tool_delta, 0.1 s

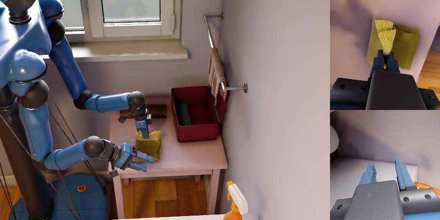R -71 1217 1076, 86 50 5, 50 -87 3, 42. L -91 1380 1403, 16 99 3, 1 3 -100, 10. Base. Camera 1468, 0 66 75, 100 0 0

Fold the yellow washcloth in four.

R500500500 L498522504505497500496 B500500500
